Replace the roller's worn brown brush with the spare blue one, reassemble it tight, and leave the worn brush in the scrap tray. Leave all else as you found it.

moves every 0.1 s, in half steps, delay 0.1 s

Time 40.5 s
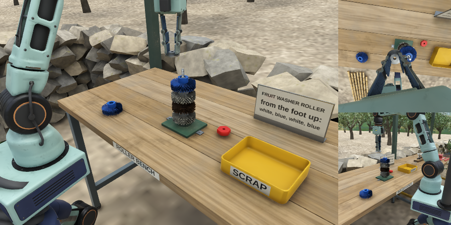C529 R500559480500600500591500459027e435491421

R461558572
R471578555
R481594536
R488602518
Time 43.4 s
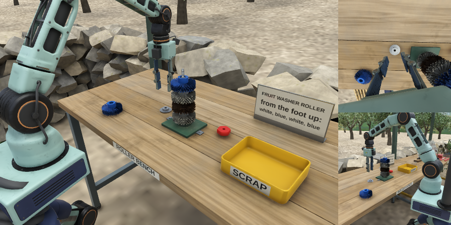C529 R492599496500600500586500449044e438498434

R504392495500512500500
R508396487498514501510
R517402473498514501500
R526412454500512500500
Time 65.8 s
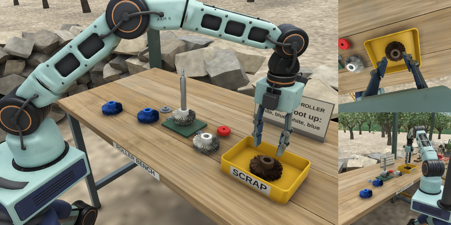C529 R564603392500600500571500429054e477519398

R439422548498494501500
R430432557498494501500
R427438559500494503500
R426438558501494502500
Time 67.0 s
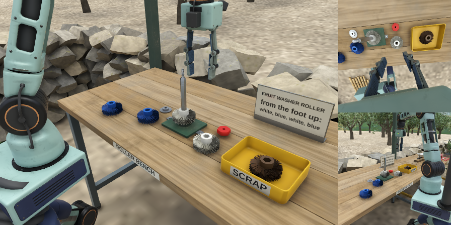C529 R519562429500600500580500440058e434487406

R412490570500492500500
R414496569500494500500
R413500571500494503500
R411500571500494503500
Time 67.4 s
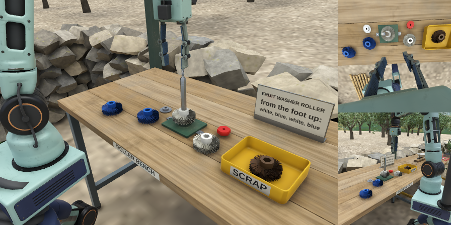C529 R501560444501600500583499445058e422484404

R414506569501494502500
R414512569501494502500
R415524567501492502500
R417536566501492502500
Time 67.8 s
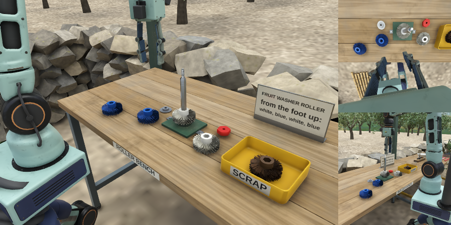C529 R482561459501600500586499448058e415483403

R424548562501494502500
R427560559501494502500
R432568556501494502500
R434570552501494502500
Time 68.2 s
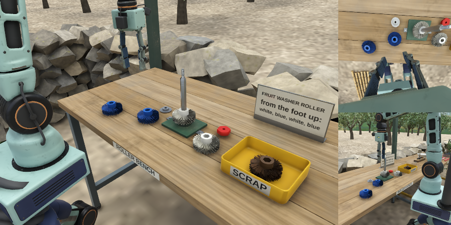C529 R465571474500600500588500453058e413483405

R435572551500492500500
R435574551500492500500
R434576552503494500500
R435574554503494500500
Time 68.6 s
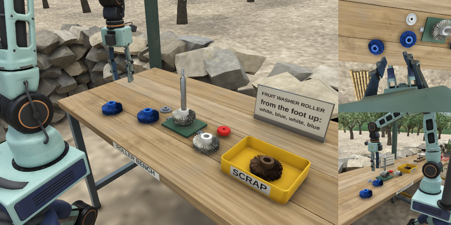C529 R450587485500600499591499458058e416484412

R434574552501494502500
R435572551501494502500
R452556539502494499500
R465536527
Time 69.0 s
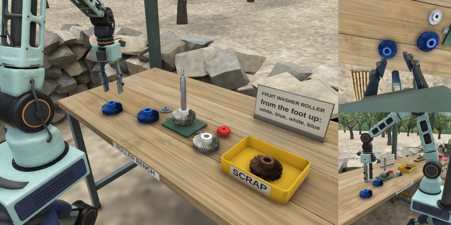C529 R436603496500600499592500462058e419488424

R483518514
hold
R500500500501500502500
hold
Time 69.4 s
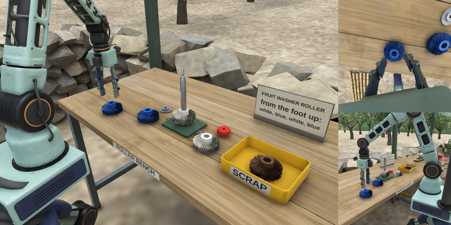C529 R432608500501600500593499463058e420490428

R500500500500498500500
R501504502500488500500
R501510502500476500500
R501514502500470500500
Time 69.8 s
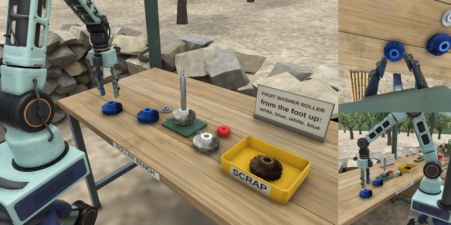C529 R432609500500600500594500467058e420490428

R500514500500468500500
R500516500500466500500
R501516502500468500500
R500520503501476502500
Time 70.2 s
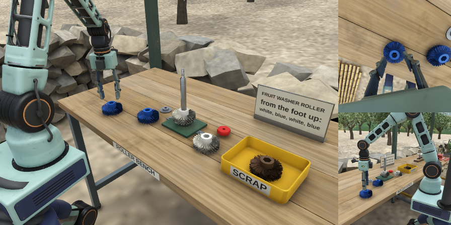C529 R432612500500600500600500490058e422491430

R498526501501484502500
R499530498500492500500
R500530500
R500518500
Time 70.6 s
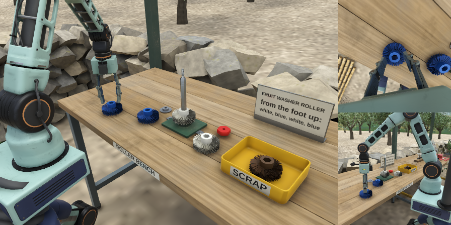C529 R432617501500600500600500504058e424492433

R500506500
hold
R500500500500500500463
hold
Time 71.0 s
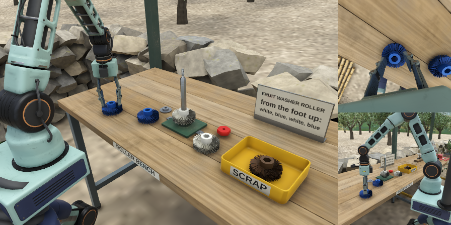C529 R432620501500600500600500504058e425493434

hold
hold
hold
hold
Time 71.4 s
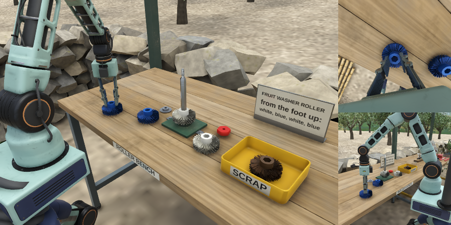C529 R432620501500600500600500504032e425493434

hold
hold
R500482500500504500500
R500458500500508500500
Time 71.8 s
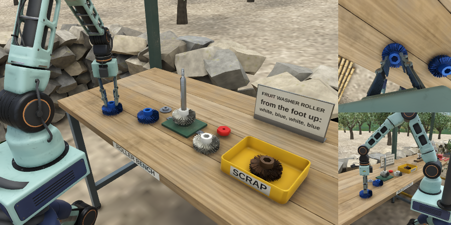C529 R432620501500600500600500504032e425493434

R502428499500514500500
R506408498500518500500
R517400493500520500500
R530404486500522500500
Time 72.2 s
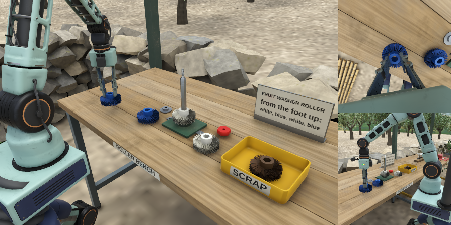C529 R432606501500600500600500494032e421489427

R545414478498522501500
R561424472498522501500
R572436466499522498500
R578444464499520498500
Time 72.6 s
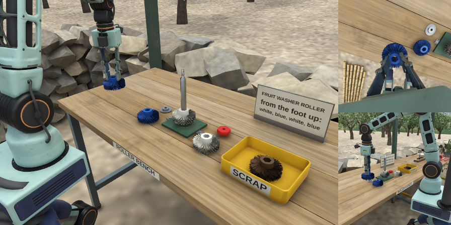C529 R442586496499600500597501478032e418485417

R583446461499520498500
R584448460500522500500
R581448462500522500500
R581448462500520500500
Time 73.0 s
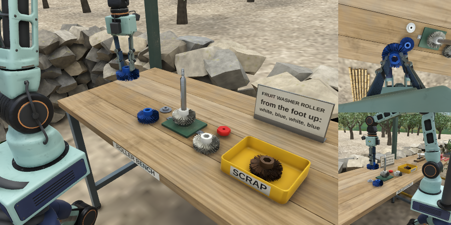C529 R459574487500600500593500462032e418484412

R583448461499522498500
R583452461499522498500
R585456461499520498500
R587464460500520500500
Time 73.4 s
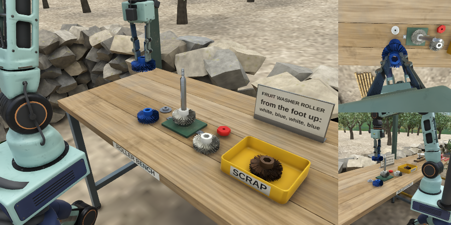C529 R477563479500600500585500448032e421485411

R592472457500522500500
R594478456499522498500
R592486457499522498500
R584496460499520498500e550516504
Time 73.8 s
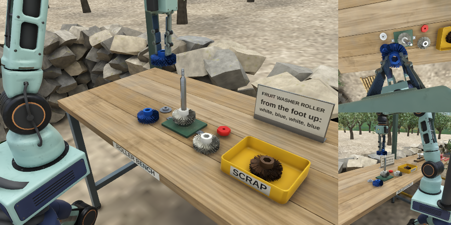C529 R496556469500600500576501435032e429487413

R564510469500514500500e540514501
R539520482
R514514495500502497500
hold
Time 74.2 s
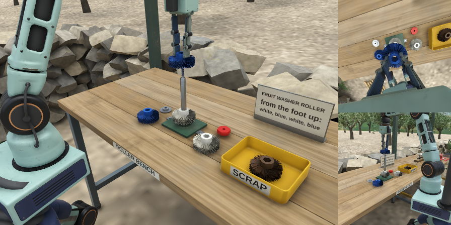C529 R510558462499600500569501427032e437490414

hold
hold
R500520500
R500540500
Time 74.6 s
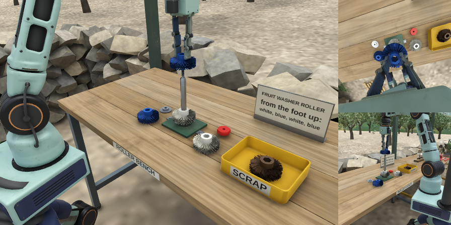C529 R510558462500600500568500427032e436490414

R500552500500502500500
R498552501
R498546501
R500542500
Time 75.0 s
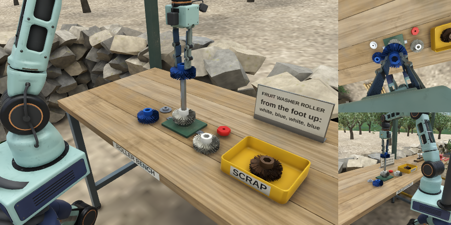C529 R510569462500600500568500426032e437490414

R500554500
R500570500
R500588500
R500598500
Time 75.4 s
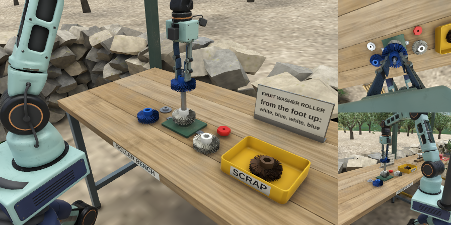C529 R510581462500600500568500426032e438491415

R500586500
R500564500500500500500
R500536500
R500518500500500500522
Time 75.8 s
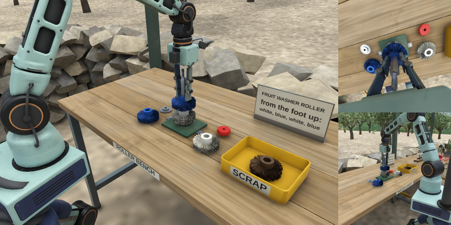C529 R510599462500600500568500427032e443494418

hold
hold
hold
hold
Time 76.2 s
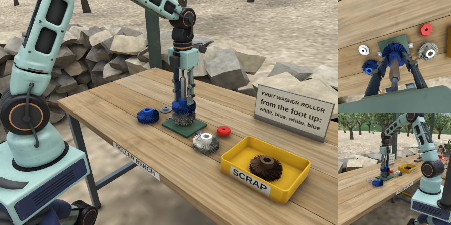C529 R510601462500600500568500427054e444494419

hold
R500484500
R500462500
R500434500
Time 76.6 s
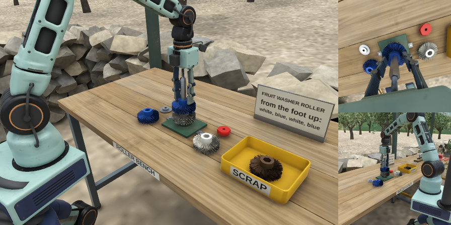C529 R510599462500600500568500427054e443494418

R500414500
R500402500
R500400500
R500402500
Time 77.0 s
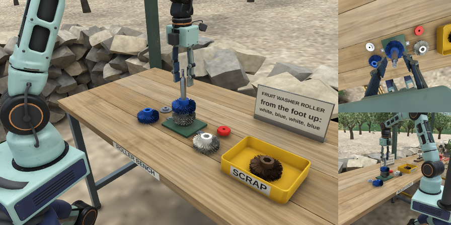C529 R510580462500600500568500426054e439491416

R502406496498498501504
R514424471
R527448444500500500500
R538476422
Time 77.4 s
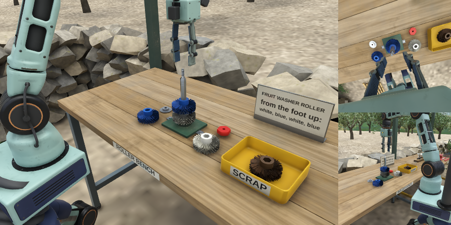C529 R512562458500600500568500427058e437490414

R542496414
R544514410
R542528411
R536550423
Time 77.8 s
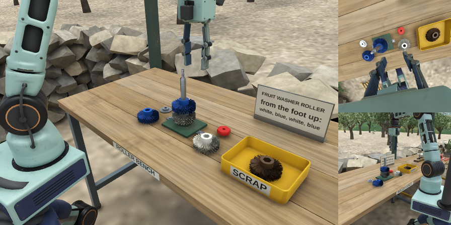C529 R521561439500600500568500427058e438489409

R531568436
R522584455
R513594474
R505600489
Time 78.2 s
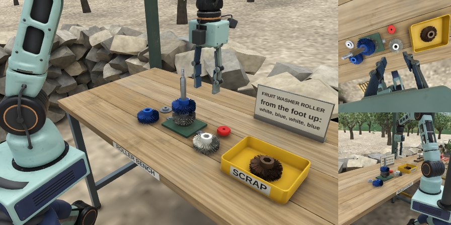C529 R526577427500600500568500427058e442491406

R502602496
R500600500
R498596501
R498574501
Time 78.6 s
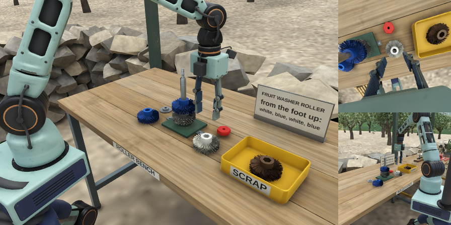C529 R527599426500600500568500427058e448494408

R500548500
R500524500
hold
hold
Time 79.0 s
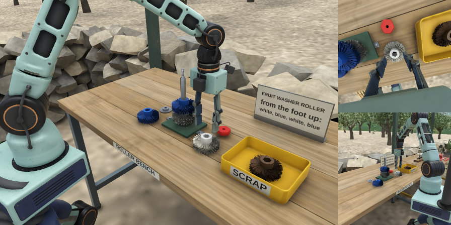C529 R527609426500600500568500427058e452496409

hold
hold
R501512502
R501524502
R501538502
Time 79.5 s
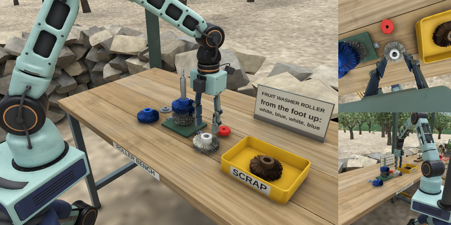C529 R527610426500600500568500427058e452496409

R501542502
R500540500
R500530500
R500514500
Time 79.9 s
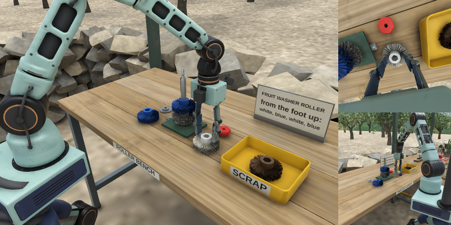C529 R527619426500600500568500427058e456499410

hold
hold
R502500499500500500463
hold
hold
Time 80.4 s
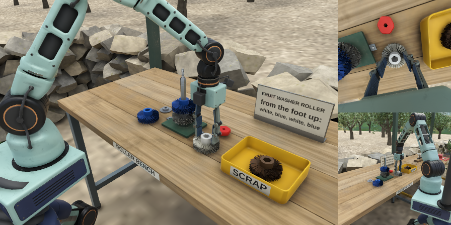C529 R527620426500600500568500427056e456500410

hold
hold
hold
hold
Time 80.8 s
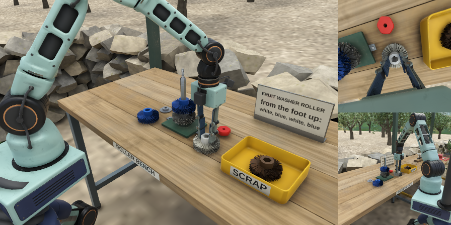C529 R527620426500600500568500427032e456500410

hold
R500478500
R500454500
R500422500
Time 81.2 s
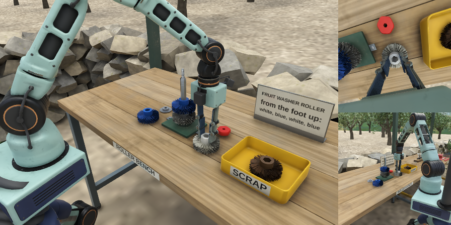C529 R527618426500600500568500427032e456499410

R500400500
R498386501
R498388501
R500390500
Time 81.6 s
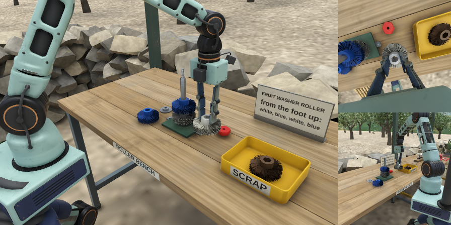C529 R527598426501600500568500427032e448494408

R498390501
R495390511
R490394524
R478408545
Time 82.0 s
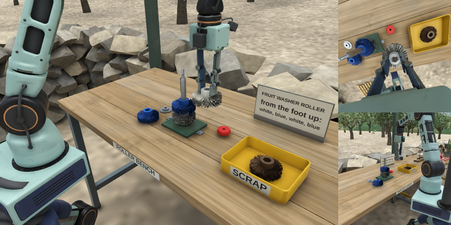C529 R527574427500600500568500427032e442491406

R468426565
R460448585
R455470596
R453488600
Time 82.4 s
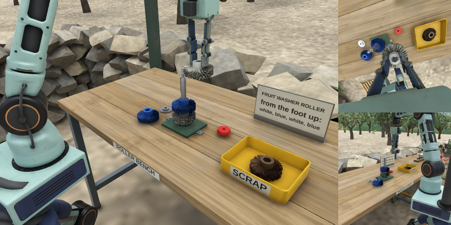C529 R520557441501600500568499427032e438489409

R454498594
R465514572
R480522541
R492516516
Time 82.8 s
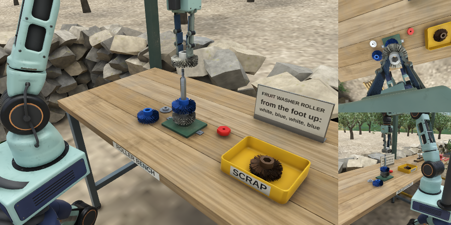C529 R511556460501600499568499427032e436490414

hold
hold
hold
R501520502500502500500
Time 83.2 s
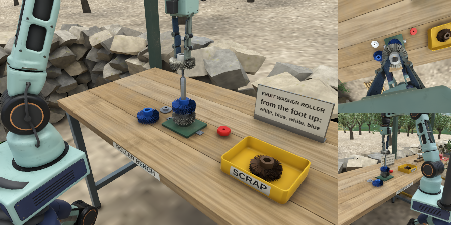C529 R510559462500600500568500427032e436490415

R501540502500506500500
R500552500
R500552500
R500546500e509502496
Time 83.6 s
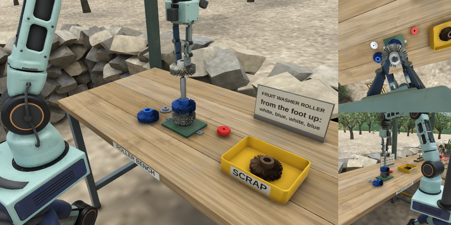C529 R510566462500600500566500425032e436490415

R500544500
R499554498
R500570500
R500572500
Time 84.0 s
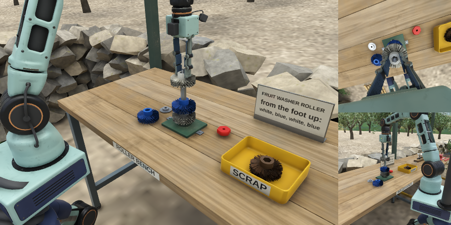C529 R510577462500600500566500425032e438490415

R500562500
R500536500
R499518498500500500522
hold
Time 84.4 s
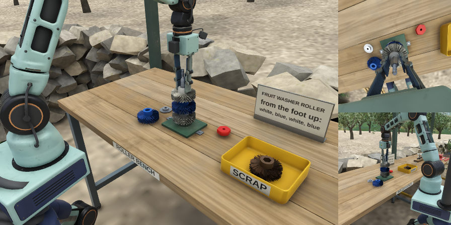C529 R510590462500600500566500425032e440492416

hold
hold
hold
hold
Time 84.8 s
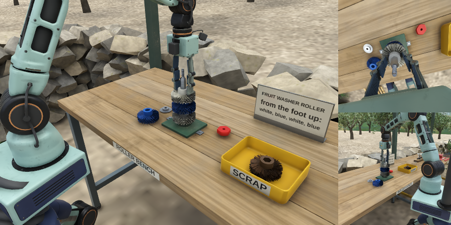C529 R510590462500600500566500425054e441492417

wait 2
R500484500
R500462500
R500434500
R500414500
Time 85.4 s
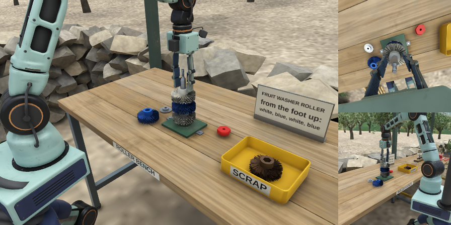C529 R510586462500600500566500425054e440492416

R500404500500498500500
R495406503500498500504
R472424512
R444448525
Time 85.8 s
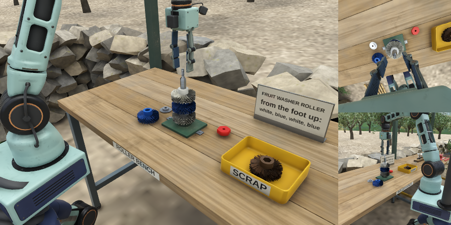C529 R510567462500600500567500426054e436490414

R422474536
R410494542498498501500
R407512542
R412526538
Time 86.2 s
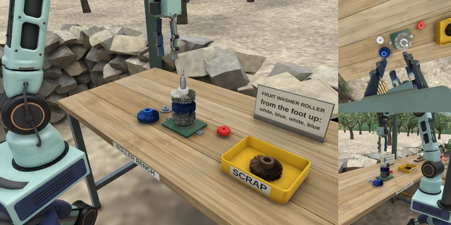C529 R495560470501600500567500426058e428486412

R422546536
R433566530
R453584521501498502500
R472594512
